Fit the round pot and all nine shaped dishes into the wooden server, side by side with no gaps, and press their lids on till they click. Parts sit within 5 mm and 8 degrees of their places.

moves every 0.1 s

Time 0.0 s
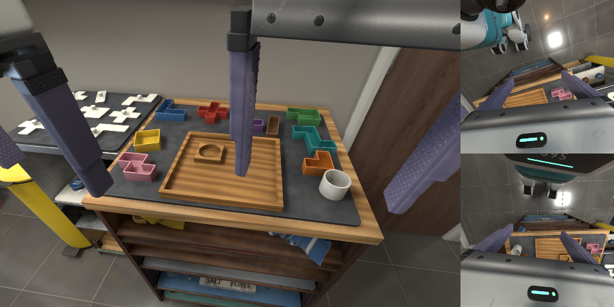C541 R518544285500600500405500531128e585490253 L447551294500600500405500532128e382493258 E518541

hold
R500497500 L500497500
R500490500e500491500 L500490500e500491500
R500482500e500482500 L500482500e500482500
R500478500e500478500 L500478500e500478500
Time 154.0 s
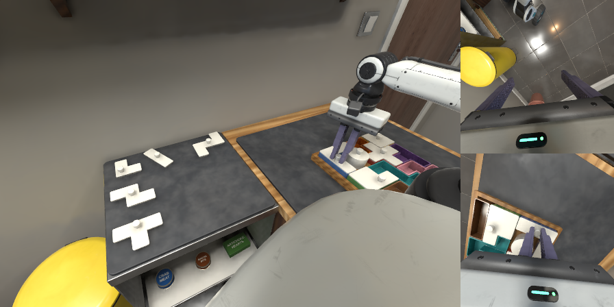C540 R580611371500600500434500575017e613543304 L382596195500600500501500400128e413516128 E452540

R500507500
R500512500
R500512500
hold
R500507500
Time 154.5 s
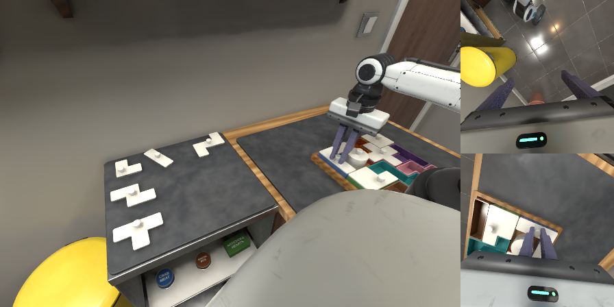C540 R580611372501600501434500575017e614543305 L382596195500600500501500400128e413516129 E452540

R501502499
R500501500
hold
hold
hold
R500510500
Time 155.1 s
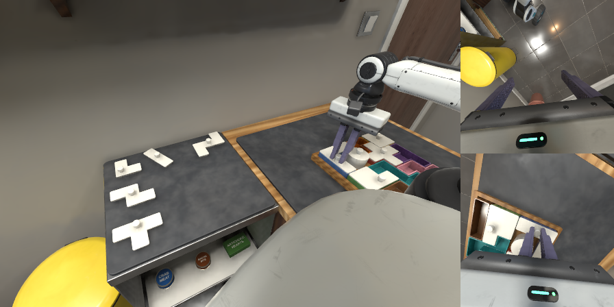C540 R580611371500600500434500575017e613542304 L382595195500600500501500400128e413516128 E452540

R500518500
R500518500
R500517500
R500510500e501505499
R500502500
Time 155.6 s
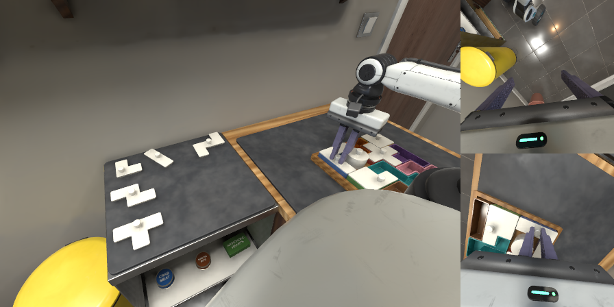C540 R580611372500600501434500575017e614543304 L382596195500600500501500400128e413516128 E452540

R500501500
hold
hold
hold
R500501500500500500510
hold
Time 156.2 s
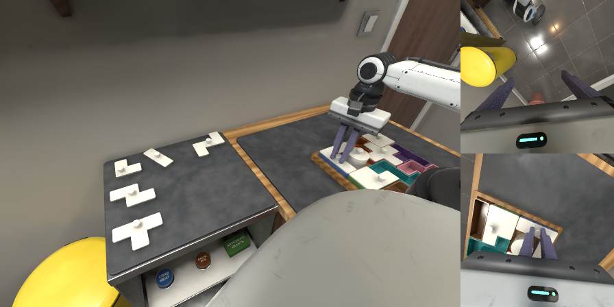C540 R580611371500600500434500575017e613543304 L382595195500600500501500400128e413516128 E452540

hold
hold
hold
hold
R500489499500500500503
R497479500500499500500
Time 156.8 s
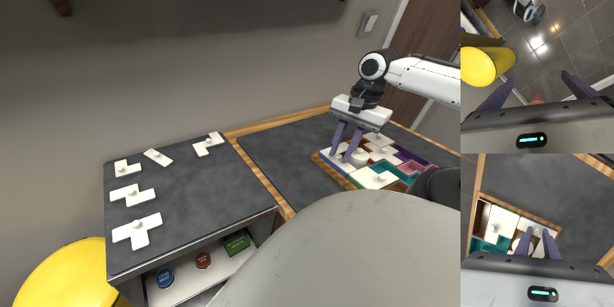C540 R580608371500600500434500575029e613543304 L382595195500600500501500400128e413516128 E452540

R479482507500492499500
R461490513501485499500
R452496516501483499500
R451498516501482499500
R451499516502481499500
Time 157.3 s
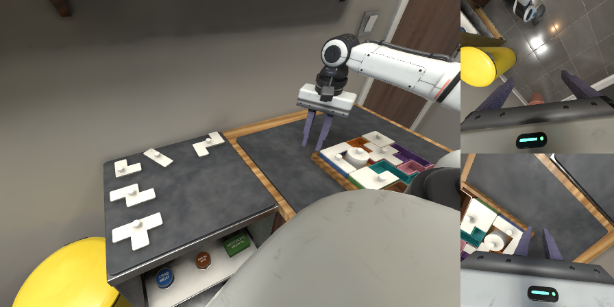C540 R557603378502600502415501553029e605542318 L382595195500600500501500400128e413516128 E452540

R451500516502481499500
R451500516502482499500
R451500515502482500500
R451500515502482500500
R451500516502482500500
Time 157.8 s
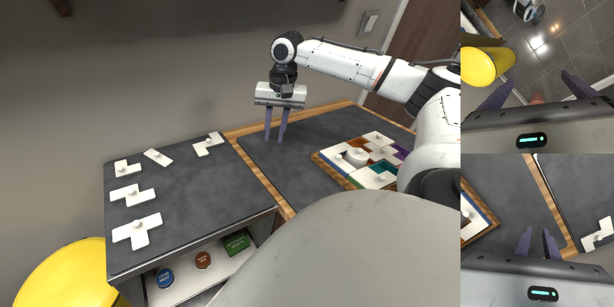C540 R530603387502600506402501520029e588543334 L382595195500600500501500400128e413516128 E452540

R451500516502482500500e464499522 Le500499500
R451500516502482500500e463498520
R450499516503481501500e461499517
R450501516503481501500e460500515
R450501516502482501500e458500512
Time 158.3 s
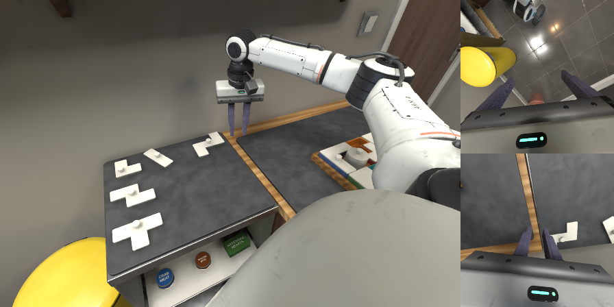C540 R502604396499600509401500484029e566543345 L382596195500600500501500400128e413516128 E452540

R450503515502482501500e456501510
R451509515503482501500e456502508
R456514514503484501500
R469516510502489501500
R484516506501494500500
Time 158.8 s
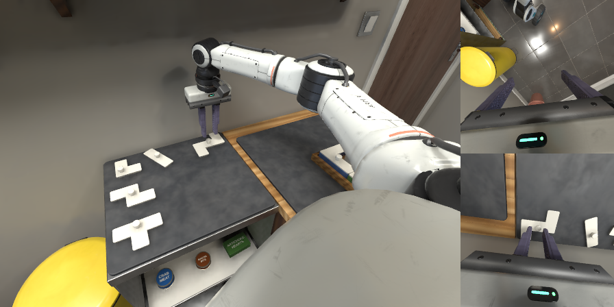C540 R480610402495599511410500457029e543545349 L382596195500600500501500400128e413516128 E452540

R495510503
R499503501
hold
hold
R500505500
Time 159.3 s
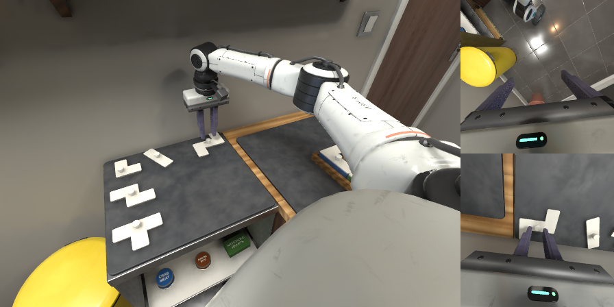C540 R479612403495599511410501457029e541546349 L382596195500600500501500400128e413516128 E452540

R500510499500500501500
R500514499
R500514500
R500510501
R500506500
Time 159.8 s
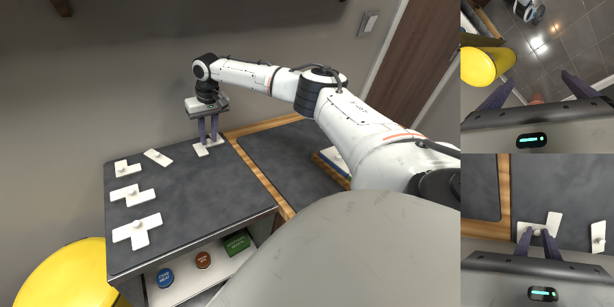C540 R479618403495599511410500457029e542549349 L382596195500600500501500400128e413516128 E452540

hold
R500500500
hold
hold
R500500500500500500471
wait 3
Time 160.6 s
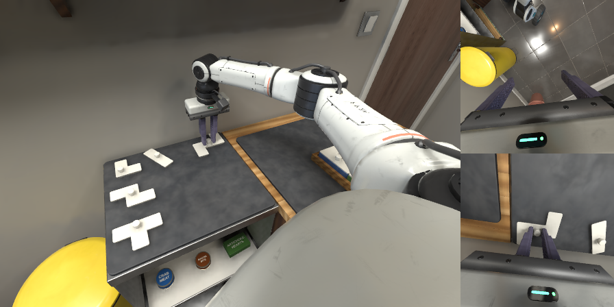C540 R479618403494599511410500457017e542549349 L382596195500600500501500400128e413516128 E452540

hold
hold
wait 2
R500489500
R502475499500499500500
R509462497500497500500
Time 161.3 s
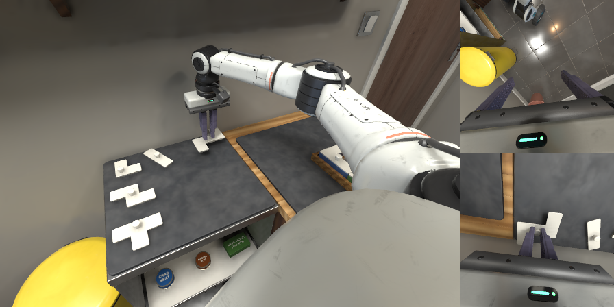C540 R480611402494599511411500455017e543547349 L382596195500600500501500400128e413516128 E452540

R519456494500494500500
R531463490500490500500e534485497
R541474487500487500500e543488495
R547487485499485499500
R550497483499483499500
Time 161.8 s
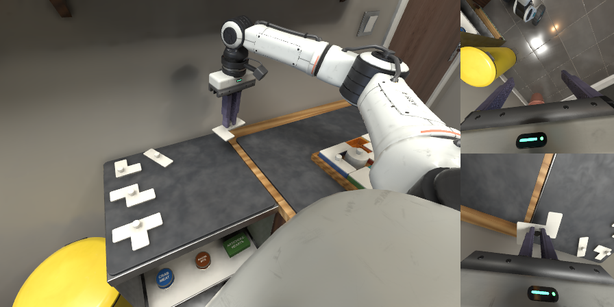C540 R500596396492599510423501436017e563541346 L382595195500600500501500400128e413516128 E452540

R551501483499483500500
R552501483499483500500
R552500483499483499500
R551500483499484499500
R551500483499484500500
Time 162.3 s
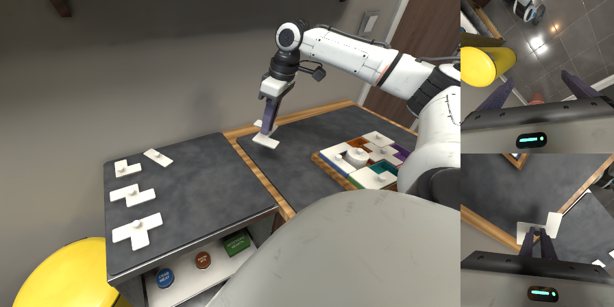C540 R529596386489599507447500415017e589542334 L382596195500600500501500400128e413516128 E452540

R551500483499483500500
R551500483500483500500
R551500484500484499500e529503469
R551500484499484499500e525504469
R551500483499483499500e522503469
